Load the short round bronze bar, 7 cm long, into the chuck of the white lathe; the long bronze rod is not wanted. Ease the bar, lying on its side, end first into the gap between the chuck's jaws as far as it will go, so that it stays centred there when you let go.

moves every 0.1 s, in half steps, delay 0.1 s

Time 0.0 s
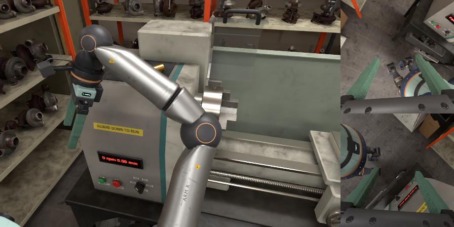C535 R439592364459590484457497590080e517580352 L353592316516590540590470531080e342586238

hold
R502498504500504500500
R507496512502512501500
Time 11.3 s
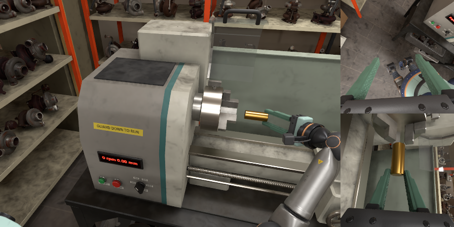C535 R578615414459526587510406532030e564651330 L353592316516590540590470531080e342586238

R500504517
R498506525501498503500
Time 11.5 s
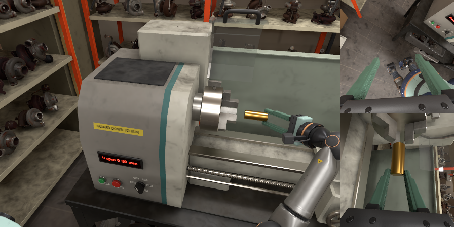C535 R578615415459526587510406532030e564651331 L353592316516590540590470531080e342586238

R495506525
R492506523
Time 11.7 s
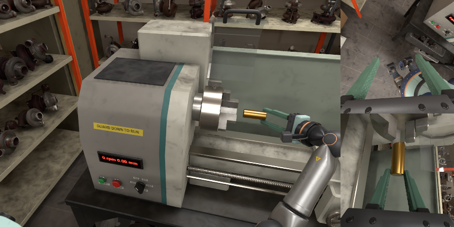C535 R578616418458525587511406533030e564650331 L353592316516590540590470531080e342586238

R487504520
R484502513502498501500
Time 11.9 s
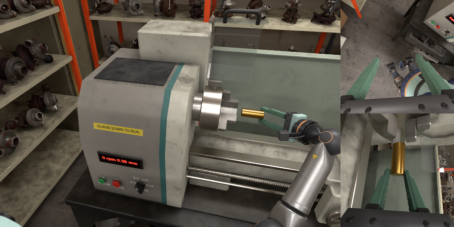C535 R576617421458526587511406533030e564650332 L353592316516590540590470531080e342586238

R483498508e497506505
R482498505e497508505
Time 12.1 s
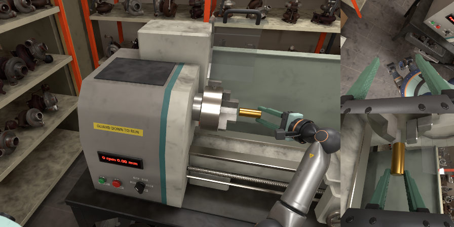C535 R575617422457525587510406532030e563651332 L353592316516590540590470531080e342586238

R481498504
R478498504
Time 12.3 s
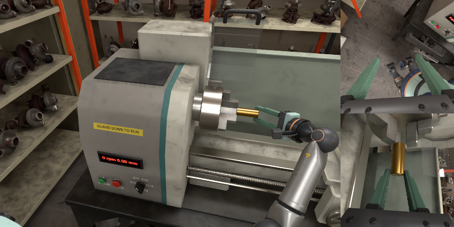C535 R573618423457525587510406533030e563651332 L353592316516590540590470531080e342586238

R475496505
R472498505
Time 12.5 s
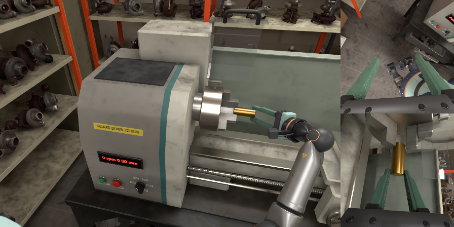C535 R571617423457525587510406532030e563652332 L353592316516590540590470531080e342586238

R471498504
R473500504
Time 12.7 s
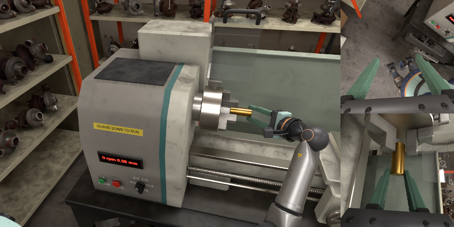C535 R567618424457525587510406533030e563654331 L353592316516590540590470531080e342586238

R476500503
R479502503
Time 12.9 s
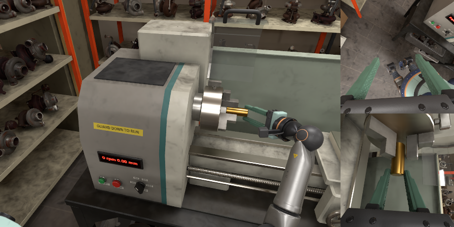C535 R564618425458525587510406532030e563654330 L353592316516590540590470531080e342586238

R481500504
R483500500
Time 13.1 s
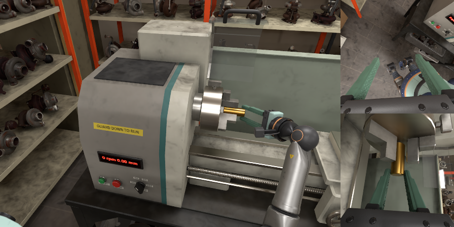C535 R563618425458525587511406532030e563655330 L353592316516590540590470531080e342586238

R486500500
R491500499
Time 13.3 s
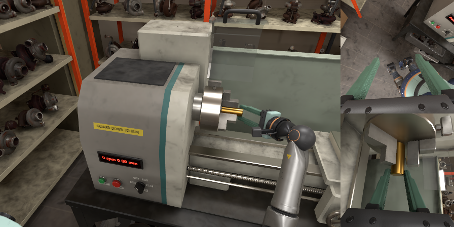C535 R561618426458525587511406532030e563655329 L353592316516590540590470531080e342586238

R494500498
hold
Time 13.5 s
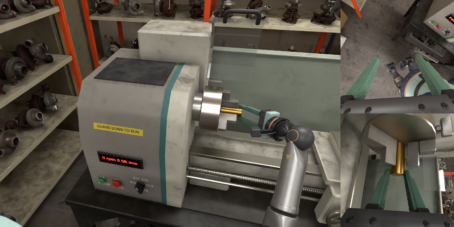C535 R561618426458525587511406532030e563655329 L353592316516590540590470531080e342586238

hold
R498498499502500501500
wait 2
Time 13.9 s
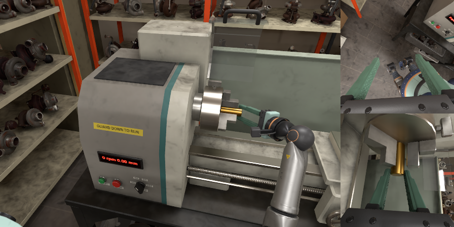C535 R561618426458524587511406531030e563656329 L353592316516590540590470531080e342586238

hold
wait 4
R498500499500500500512
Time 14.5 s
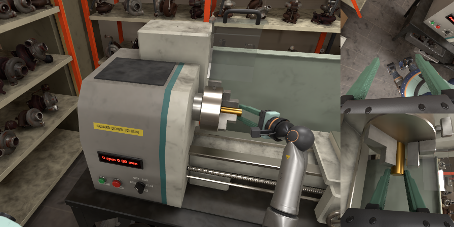C535 R561618426458524587511406531030e563656329 L353592316516590540590470531080e342586238

hold
hold
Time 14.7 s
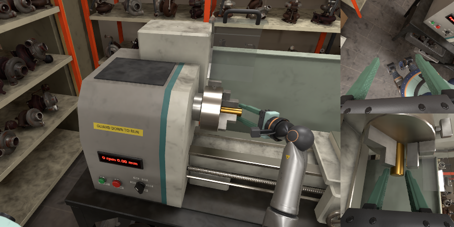C535 R560618426458524587510406531039e563656329 L353592316516590540590470531080e342586238

hold
R507502497500500500512
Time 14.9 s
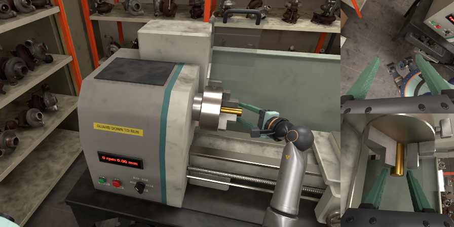C535 R560618426458524587511406531042e563656329 L353592316516590540590470531080e342586238

R516498484498500499500
R528496466498500499516
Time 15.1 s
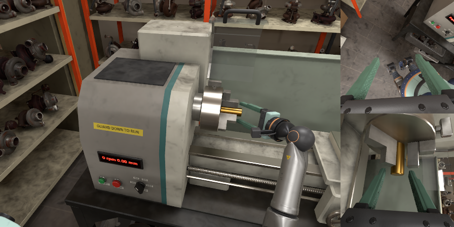C535 R562618424458525587510406532054e563656329 L353592316516590540590470531080e342586238

R542492444
R551486424498500499517e501504491
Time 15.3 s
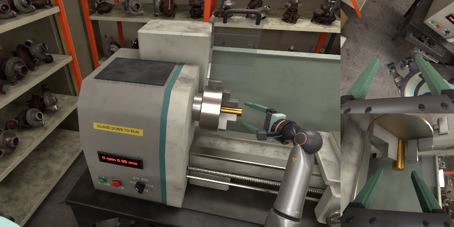C535 R566617418458525587510406532066e564656327 L353592316516590540590470531080e342586238

R545482412e502502494
R537482414
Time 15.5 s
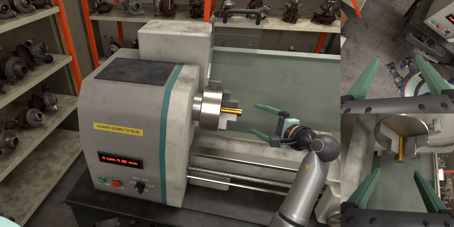C535 R570616411458525587510406532079e564656327 L353592316516590540590470531080e342586238

R529486425
R519488443499500502500
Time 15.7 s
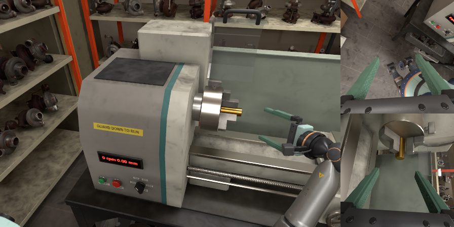C535 R574614402458525587510406532079e564656326 L353592316516590540590470531080e342586238

R508494470
R501498491
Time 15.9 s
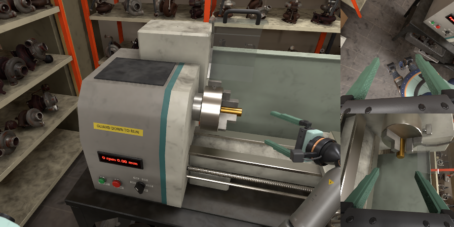C535 R576613396458525587510406532079e565656324 L353592316516590540590470531080e342586238

hold
hold
hold
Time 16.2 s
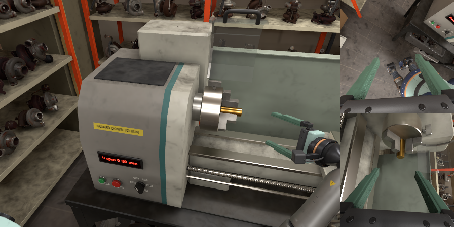C535 R576613396458525587510406532079e565656324 L353592316516590540590470531080e342586238

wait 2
R501500503
hold
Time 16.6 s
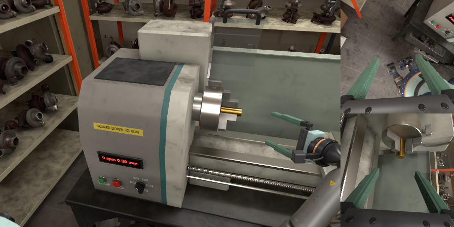C535 R576613396458525587510406532079e565656324 L353592316516590540590470531080e342586238

hold
hold
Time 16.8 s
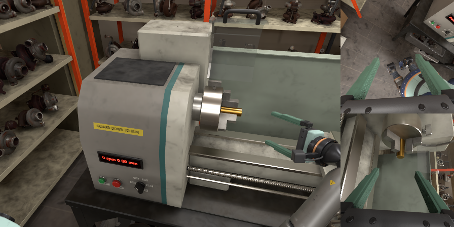C535 R576613396458525587510406532079e565656324 L353592316516590540590470531080e342586238

hold
hold
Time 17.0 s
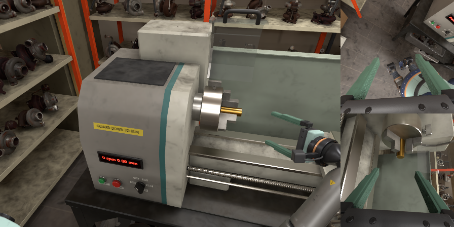C535 R576613396458525587510406532079e565656324 L353592316516590540590470531080e342586238

hold
hold
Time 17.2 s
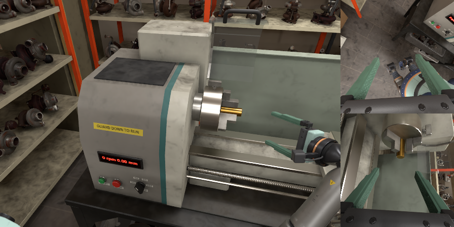C535 R576613396458525587510406532079e565656324 L353592316516590540590470531080e342586238

hold
hold
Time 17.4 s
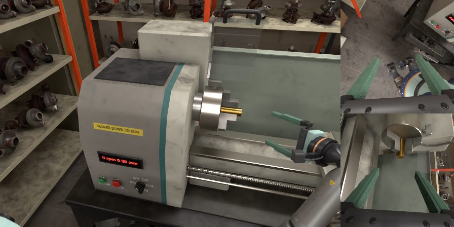C535 R576613396458525587510406532079e565656324 L353592316516590540590470531080e342586238

done
